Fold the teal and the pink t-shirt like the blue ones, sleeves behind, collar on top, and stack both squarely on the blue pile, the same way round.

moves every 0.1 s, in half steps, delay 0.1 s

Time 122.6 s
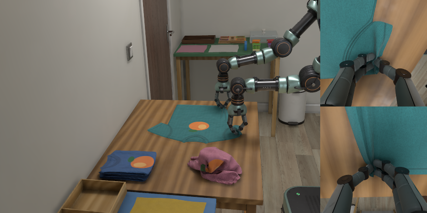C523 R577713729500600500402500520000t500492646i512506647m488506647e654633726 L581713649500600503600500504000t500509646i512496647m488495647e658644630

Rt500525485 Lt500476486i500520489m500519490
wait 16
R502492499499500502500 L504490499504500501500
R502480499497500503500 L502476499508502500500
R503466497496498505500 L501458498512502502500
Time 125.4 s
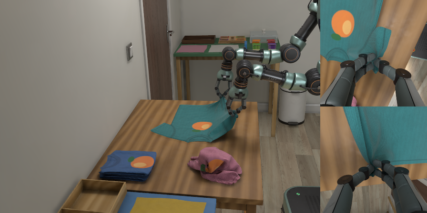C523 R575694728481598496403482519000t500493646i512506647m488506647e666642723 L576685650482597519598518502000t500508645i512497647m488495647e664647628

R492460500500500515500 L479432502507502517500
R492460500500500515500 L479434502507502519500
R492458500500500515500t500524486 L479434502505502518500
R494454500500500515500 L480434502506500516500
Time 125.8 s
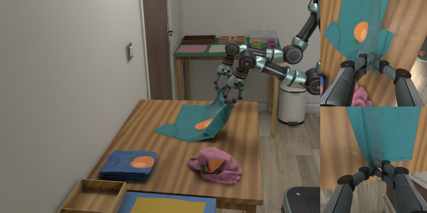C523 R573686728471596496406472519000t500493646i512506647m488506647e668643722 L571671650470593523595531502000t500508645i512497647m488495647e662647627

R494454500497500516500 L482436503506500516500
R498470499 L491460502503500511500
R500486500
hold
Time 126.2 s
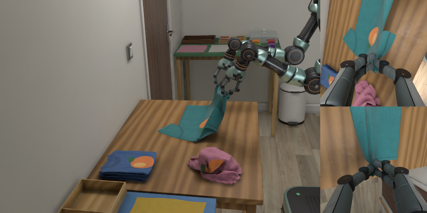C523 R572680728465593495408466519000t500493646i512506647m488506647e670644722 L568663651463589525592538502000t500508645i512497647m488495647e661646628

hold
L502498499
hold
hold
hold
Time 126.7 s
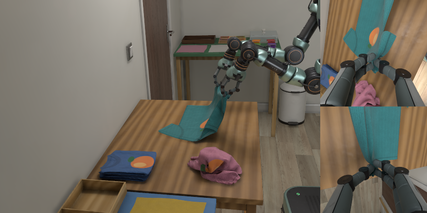C523 R572680728465593495408466519000t500493646i512506647m488506647e670644722 L568663650463589525593538502000t500508645i512497647m488495647e661646628

hold
hold
R498476499500502508500 L494472500504498507500
R494452500497502516500 L487446502506498516500
R492438500496502522500 L482430503506498521500
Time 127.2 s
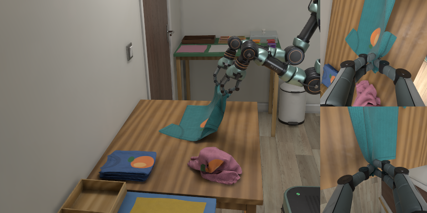C523 R571675728460591494410462520000t500493646i512506647m488506647e671644722 L566658651458587526590543504000t500508645i512497647m488495647e660646628

R492440500496502520500 L482432503504498520500
R492440500496502520500 L482432503505498518500
R489438501494502519500 L482432505505498518500
R489436501494502519500 L482430503506498521500
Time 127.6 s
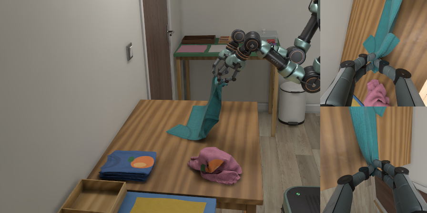C523 R568663728447585492416450523000t500493646i512506647m488506647e672645722 L562644651446579529584554507000t500508645i512497647m488495647e658644629

R489434501496500520500 L482432503506498521500
R492434500496500520500 L485434502505496518500
R494432500496502520500 L485430502504496520500
R493434502497504518500 L487432502505498518500
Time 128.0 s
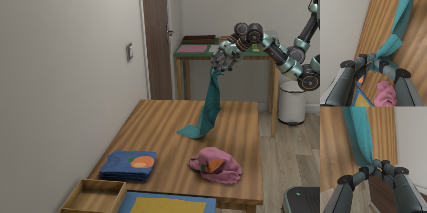C523 R566649728436576490424440526000t500493646i512506647m488506647e671645723 L558630652435570530575565511000t500508645i512497647m488495647e655642631

R493436502499504516500 L487432502503498518500
R492434500500504515500 L487430502502496515500
R492434500500504515500 L489430503502494515500
R494434500500504515500 L489432503502494515500
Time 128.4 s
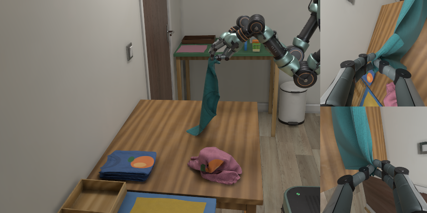C523 R563636728428569491432432528000t500493646i512506647m488507647e668643721 L555616652427562529567573513000t500508645i512497647m488495647e650639634

R496434501499504516500 L489432503502496515500
R496430501499504516500 L491430502502496515500
R496432501500504515500 L491432502502496515500
R496436501500504513500 L491434502502496515500
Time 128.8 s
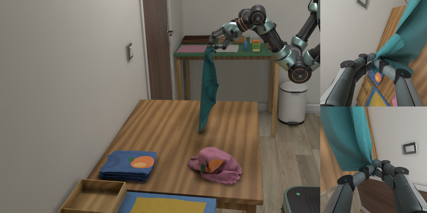C523 R562622728421561493441426531000t500493646i512506647m488507647e665641720 L552602653420553527559579516000t500508645i512497647m488495647e646634637

R496442501498502512500 L493442502500496513500
R496454499499502510500 L496454501502496509500
R498462501500502508500 L498464501502498507500
R502480501 L500480500
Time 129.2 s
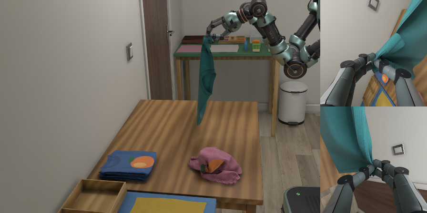C523 R560612728417555494446422532000t500493646i512506647m488507647e662638719 L550592653416547526552583518000t500508645i512497647m488495647e643630640

L502492499499500502500
R502498499
hold
hold
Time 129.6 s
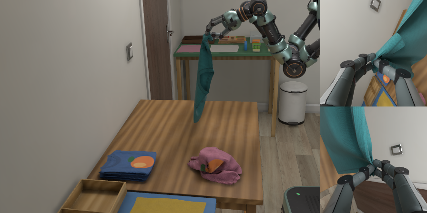C523 R560611728416554494447422532000t500493646i512506647m488507647e662638720 L550591653416547526552584518000t500508645i512497647m488495647e643630640

B499500500
B494500500
B483501500
B470503500
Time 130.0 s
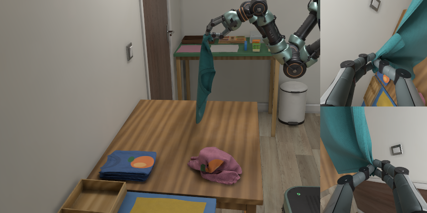C523 R561612728417555494447422532000t500493646i512506647m488507647e662638719 L550591653416547526552583518000t500508645i512497647m488495647e643630640

B458504500
B448504500
B440505500
B435505500
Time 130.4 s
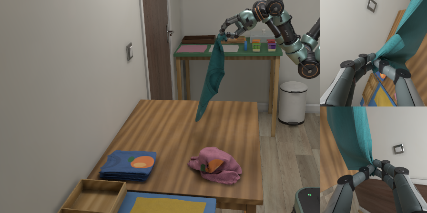C523 R583611723416554494447422532000t500493646i512506647m488507647e684638714 L573591648415547526552584518000t500508645i512497647m488495647e665630635

B433506500
B433505500
B435505500
B439505500
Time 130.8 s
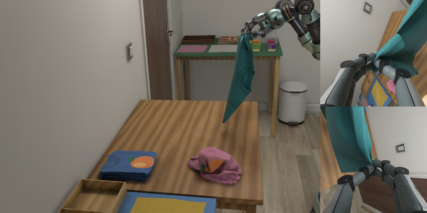C523 R610611718416555494447422532000t500493646i512506647m488507647e711638709 L600591642416547526552584518000t500508645i512497647m488495647e692630629

B447505500
B455504500
B468502500
B479502500
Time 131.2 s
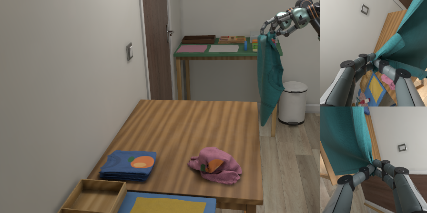C523 R630611713416554494447421532000t500493646i512506647m488507647e730638705 L620590638415547526552584518000t500508645i512497647m488495647e711630624

R493504502500500500500
hold
R498500499
hold
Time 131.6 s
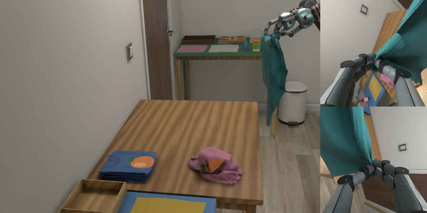C523 R630612713416554494447422532000t500493646i512506647m488507647e732638704 L620591637416547526552583518000t500508645i512497647m488495647e713630624

hold
hold
hold
hold
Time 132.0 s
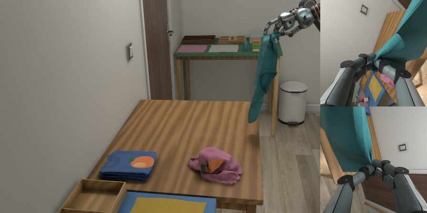C523 R631611713416554494447421532000t500493646i512506647m488507647e732638703 L621591637415547526552584518000t500508645i512497647m488495647e713630624

hold
hold
hold
hold
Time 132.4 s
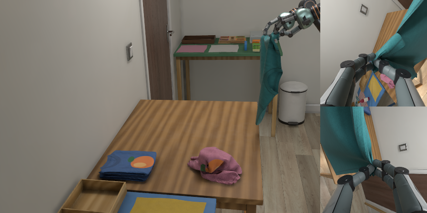C523 R631612713416554494447422532000t500493646i512506647m488507647e732638704 L620591637416547526552584518000t500508645i512497647m488495647e713630624

R507510498501500498500 L507508498499500498500
R507524498499498496500 L505524497499502496500
R507538498500498492500 L503540497498502491500
R507548498499498489500 L503548497497504489500
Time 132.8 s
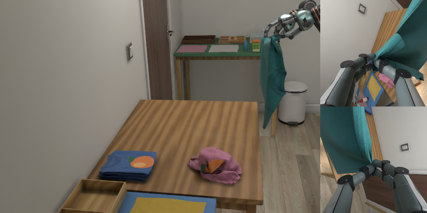C523 R632615713417556494445423532000t500493646i512506647m488507647e733639704 L621594637417549526554583517000t500508645i512497647m488495647e714631623

R507558496500496487500 L503558497498504487500
R509564498500496487500 L503562497498504487500
R509566498500496485500 L503566497496504486500
R509568498500496485500 L503568497496504486500
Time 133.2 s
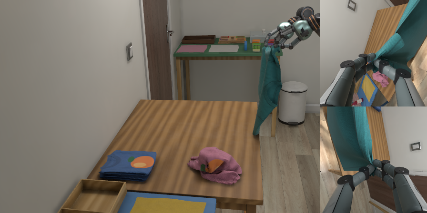C523 R633630712424565491436429530000t500493646i512506647m488507647e738642705 L621609636424558527563576513000t500508645i512497647m488495647e717636619

R507564498500496485500 L502564499496504486500
R505566497500496485500 L502566499496504486500
R504566499500496485500 L502566499496504486500
R504566499503496484500 L500568500496504486500
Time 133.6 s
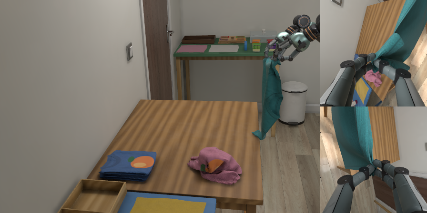C523 R634644712432572490428436528000t500493646i512506647m488507647e741644707 L621623636431567527571570509000t500508645i512497647m488495647e720639616

R504566499503496484500 L500566500494504486500
R502564499505496483500 L498566499492504485500
R502566499505496483500 L496566501492504485500
R502562499505496485500 L496566501492504485500
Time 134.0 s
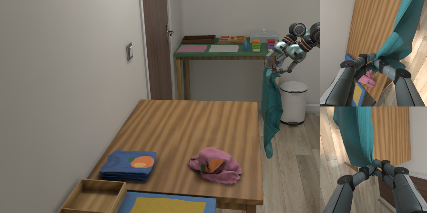C523 R634658712441580490420445524000t500493646i512506647m488507647e741644707 L620638636439575526578562504000t500508645i512497647m488495647e721640614

R502564499505498485500 L494566500494504486500
R502562501505498483500 L493564502494502486500
R502558499505498485500 L493558502493502488500
R502552501504496487500 L493552502493504489500
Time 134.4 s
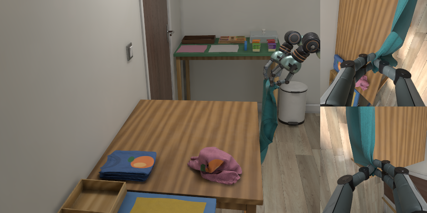C523 R634672712451587492414453520000t500493646i512506647m488506647e739643707 L619652637448582524584554500000t500508645i512497647m488495647e720640613

R504542499503498489500 L496542501495502490500
R502528501502498492500 L498530499496502493500
R502514499 L500516500
hold
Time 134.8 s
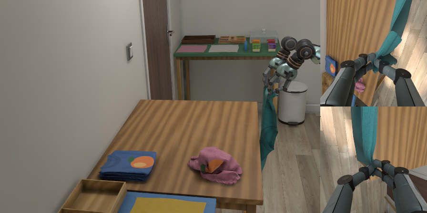C523 R634679712457590493411458518000t500493646i512506647m488506647e738643708 L618660637453585522587549496000t500508645i512497647m488495647e719639613

hold
hold
R502498501
B501500500
